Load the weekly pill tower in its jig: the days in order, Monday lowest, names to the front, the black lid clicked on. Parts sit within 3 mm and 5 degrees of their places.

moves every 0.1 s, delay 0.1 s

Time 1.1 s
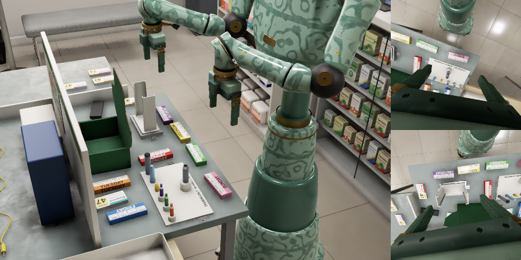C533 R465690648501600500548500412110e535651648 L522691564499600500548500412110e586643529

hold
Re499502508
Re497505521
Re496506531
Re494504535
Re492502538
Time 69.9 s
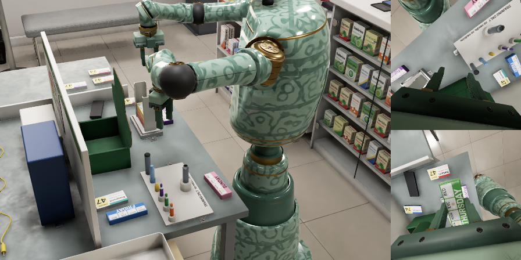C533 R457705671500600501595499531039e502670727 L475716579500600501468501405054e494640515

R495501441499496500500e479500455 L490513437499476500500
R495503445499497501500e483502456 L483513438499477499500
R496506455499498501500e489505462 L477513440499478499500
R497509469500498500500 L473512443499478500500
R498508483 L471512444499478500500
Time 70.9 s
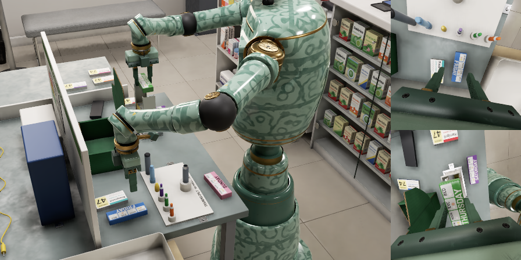C533 R454708647500600500593500536039e494671704 L451732526501600501538500407054e513650500

L495519491
L498508496
hold
hold
L501500500500499500500
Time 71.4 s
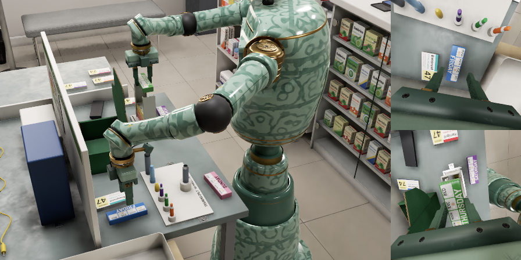C533 R454708647500600500593499536039e494671704 L450737523500600500540500408054e512651501

hold
hold
R501501501
R501503502499499500500
R500504502
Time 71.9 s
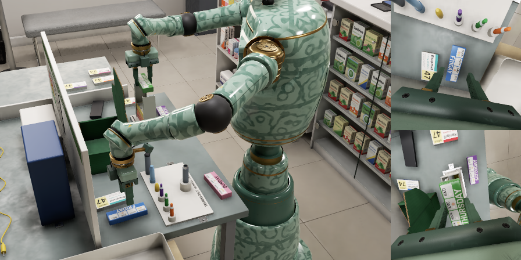C533 R454709647500600500593500536039e494672704 L450737523500600500541500409054e512651501

R500504502500499500500
R500504502
R501505503
R501505502
R501505501
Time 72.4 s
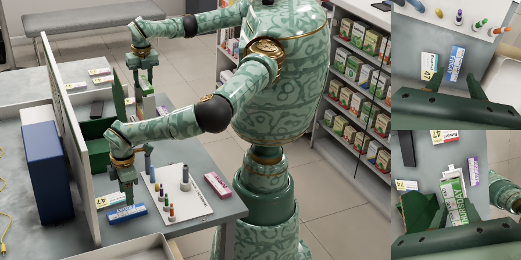C533 R454712648501600500593500537039e495674705 L450737523500600500541500409054e512651501

R500505501
R500505501
R500505501
R501505500
R501504500
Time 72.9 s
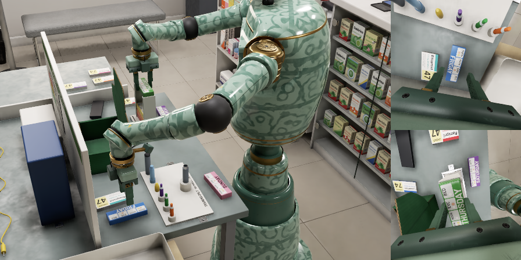C533 R454715648501600500593500537039e496677705 L450737523500600500541500409054e512651501

R501502500500499501500
hold
hold
hold
R500510500 L500510501
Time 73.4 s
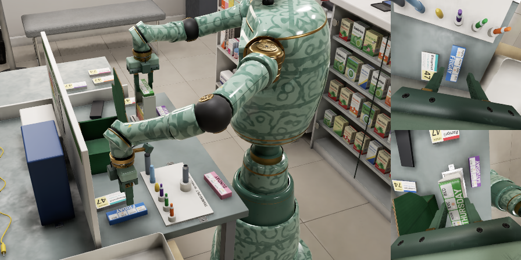C533 R454716648500600500593501538039e496677705 L450738523500600500541500409054e512651501

R500522500e507519495 L501522502
R500532500e510526493 L501531502
R501534500e511525493 L501533501
R501530500500500500500 L501528501
R501523500 L501519500
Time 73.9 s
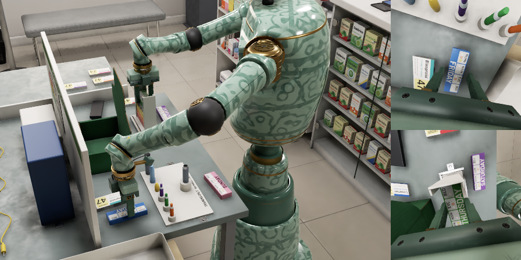C533 R454732648500600500593500537039e501689702 L450753524500600500541500409054e507656504

R501516501 L501509500
R500510500 L501503500
R500504500
hold
hold
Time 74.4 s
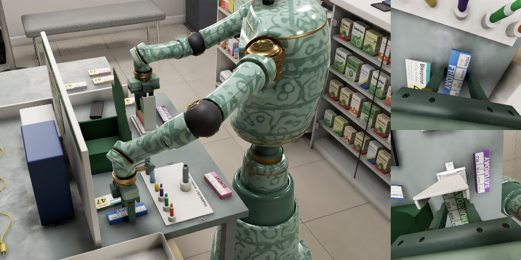C533 R454735648500600500593500537039e502691701 L450755524500600500541500409054e506657505

R501501500500500500531 L500499500500500500460
L500499500500500500460
L500499500500500500461
hold
hold
R500497501
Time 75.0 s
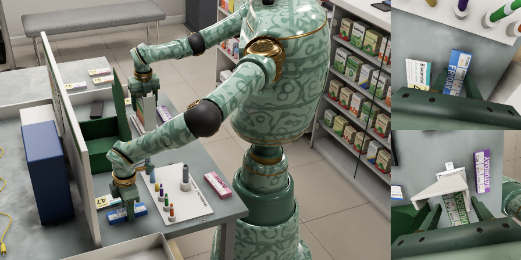C533 R454736648500600500593500537070e502691701 L450755524500600500541500409039e506657505

R500490501
R501482500
R501471500 L501495501
R500458500 L501486501
R502447501 L500474500
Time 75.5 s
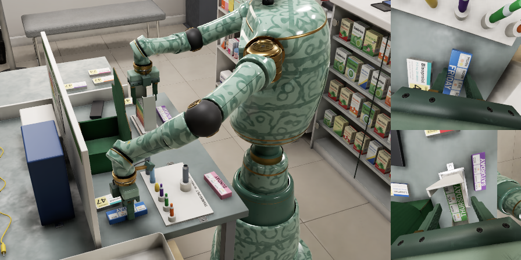C533 R454720648500600500593501538070e498684704 L450751524500600500541500409039e507656504

R505442504500502499500 L500464500e511484492
R515451513500506499500 L500453500
R531471526500513500500 L501444500
R543488537500518500500e515486551 L501438501
R548495541500519499500e522491552 L501436501
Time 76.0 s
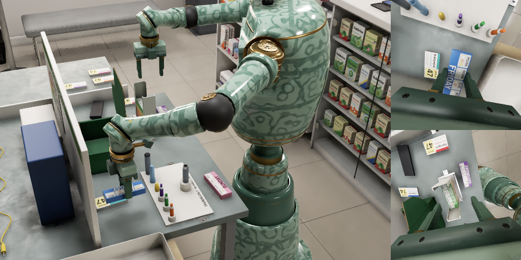C533 R465703658499600500598501522070e498667720 L450726524499600500541500409039e515648499

R549498541500519498500e527490551 L501436502500501499500
R548499540500520498500e531489549 L502436505500502499500
R547500539500519499500e534490545 L509446516500506499500
R544499537500518499500e536491541 L519462534500513500500
R537499531500515499500 L526479548500518500500
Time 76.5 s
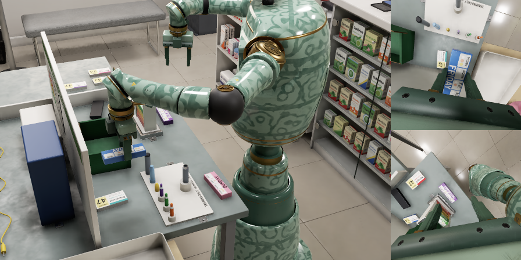C533 R492702681499600500599501484070e515662745 L456696534499600500528500404039e519643498

R527500523500511499500 L530491554500520499500
R517500513500507499500 L530498556500521499500
R507500506 L530500557501522499500e484488510
L529500559501522499500
L525500560501522499500
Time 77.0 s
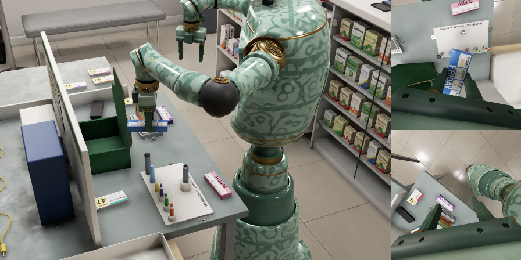C533 R498702685500600500597500476070e523660752 L470695560499600499493499400039e512637502

R501500500 L520500562501523499500
L513500564501524499500
L506500565501524499500
R500500500 L500501565501524500500
L493501565501524500500
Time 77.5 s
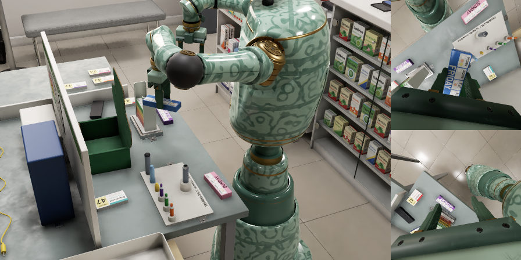C533 R498702685500600500597500476070e523660752 L475695597500600499448499414039e490629524

L486500564502523500500
L480500562502523500500
L476500560501522500500
L473502560501522500500
L472504560501522500500
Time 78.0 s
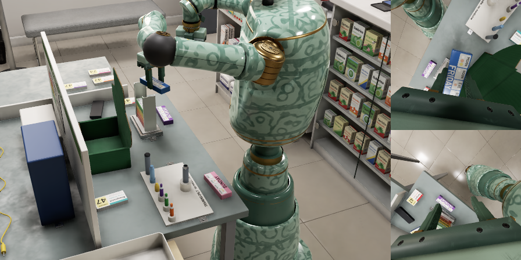C533 R498702685500600500597500476070e523660752 L463695629501600499418500442039e476632555

L474509556501520501500
L477517550501518501500
L483523538501514501500
L491525522501508501500
L497519509
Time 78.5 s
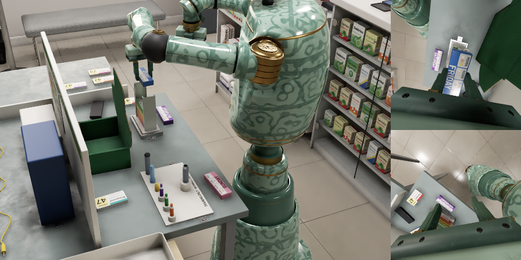C533 R498702686500600500597500476070e523660752 L454705648500600499407500464039e473642579

L500509503501501500500
hold
L501500501
hold
hold
hold
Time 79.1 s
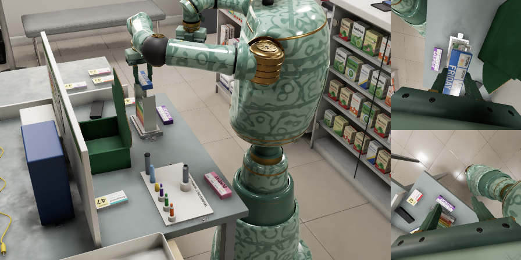C533 R498702685500600500597500476070e523660752 L454706649500600500407500464039e473644579

L501502499
L502504498
L502505497
L501505497
L501504497
L502504497500499500500
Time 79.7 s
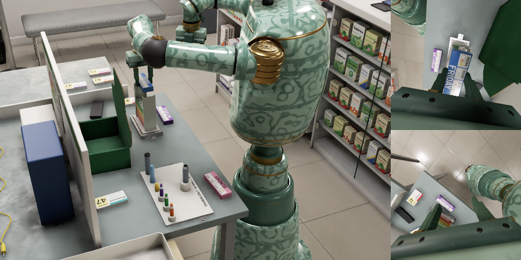C533 R498702685500600500597500476070e523660752 L454709648500600500407500464039e473646578

L501505498
L501505499
L501505499
L501506500
L500506500
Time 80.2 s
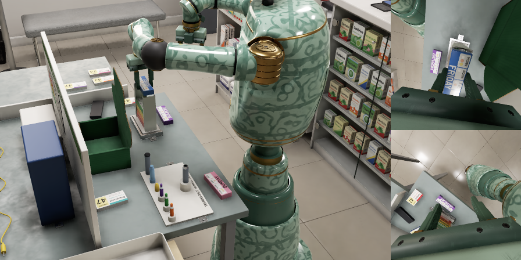C533 R498702685500600500597500476070e523660752 L455712647500600500407500463039e473648577

L500505500
L500504500
hold
hold
L501501500
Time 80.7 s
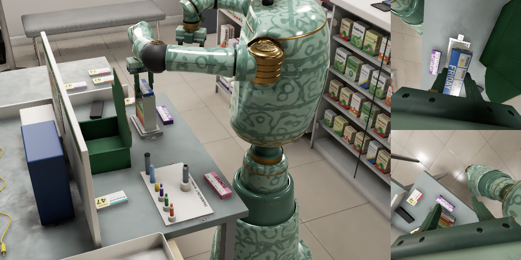C533 R498702685500600500597500476070e523660752 L455714647500600500407500463039e473649578

L501512500
L501524499
L501530500
L501528500
L501520500
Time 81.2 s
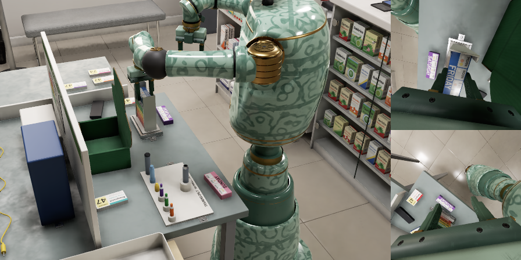C533 R498702685500600500597500476070e523660752 L455727647500600500407500463039e473656578

L501513500
L501506500
hold
hold
L501500500500500500531
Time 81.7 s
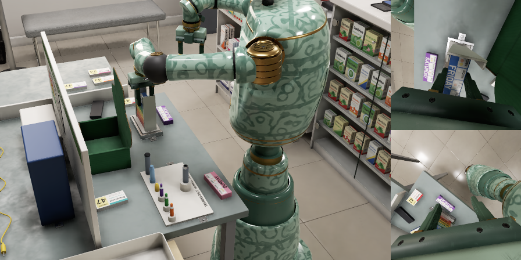C533 R498702685500600500597500476070e523660752 L455729647500600500407500463039e473658579

hold
hold
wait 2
L500498500
L500495500
L500487500
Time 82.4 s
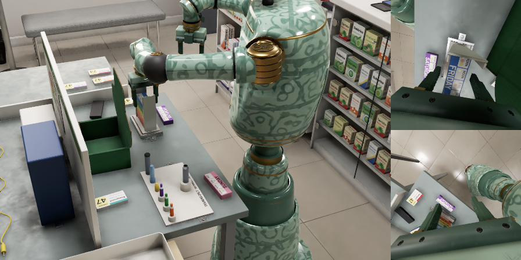C533 R498702685500600500597500476070e523660752 L455728647500600500407500463070e473658579

L500478499
L500464499
L502454498
L510453490
L520460479
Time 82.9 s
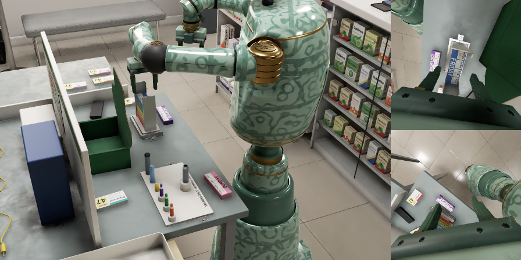C533 R498702686500600500597500476070e523660752 L456709645499600500407499463070e473646575

L530476467
L537491459
L539499457
L536501461
L529501470
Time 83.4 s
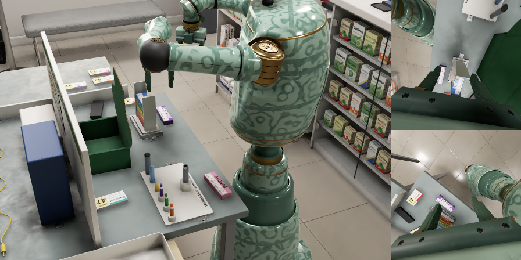C533 R498702685500600500597500476070e523660752 L475703624499600500407499463070e475638553

L520500480
L510500490500501499500
L504501496
L501501499
hold
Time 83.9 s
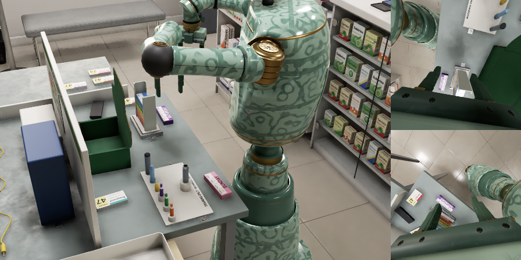C533 R498702685500600500597500476070e523660752 L479703620500600500407500464070e476637548

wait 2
B500498503
B500493512
B501486526
B502479540
B502473551
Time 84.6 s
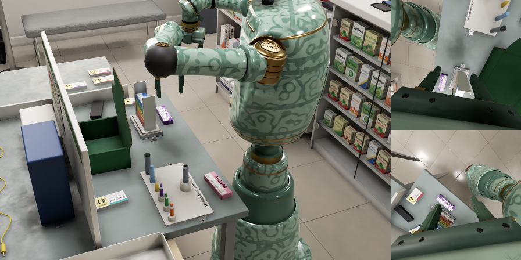C533 R495702685500600500599500483070e514660754 L480703619500600500409500458070e482637547

B503468560
B504464568
B504461573
B504460575
B504460575
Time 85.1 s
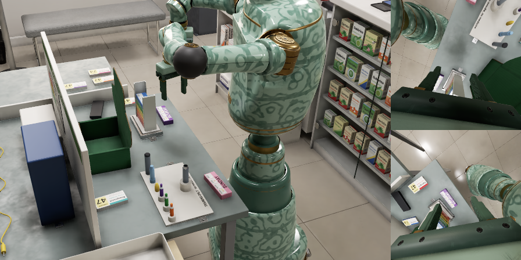C533 R482702684500600500600500508070e484660755 L485703616500600500423500436070e505637547

B504462572
B504465566
B503469557
B502475547
B501482535
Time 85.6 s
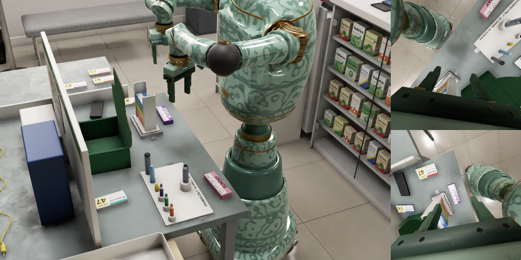C533 R470702680500600500595500531070e456660749 L489703614500600500440500420070e525637551

B501489522
hold
hold
hold
hold
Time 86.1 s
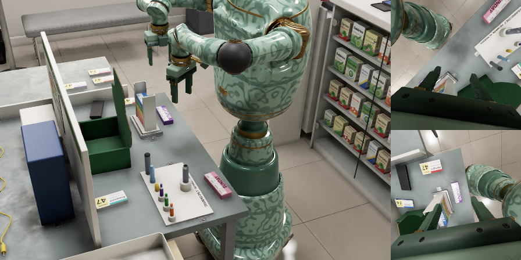C533 R469702678500600500594500535070e452660748 L490703613500600500443500418070e528637552

hold
hold
hold
R505511496500500500513
R509525493
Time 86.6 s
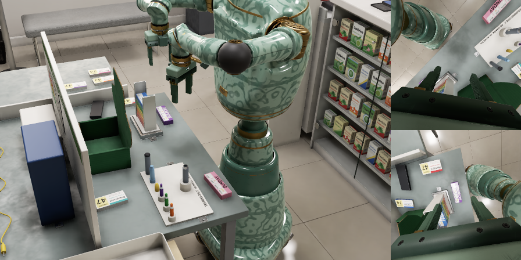C533 R470706677500600500594500535083e452662747 L490703614500600500443500418070e528637552

R512540489500501500500
R515551486
R515556486e511546487
R513554489e515545491
R509543493e514534496
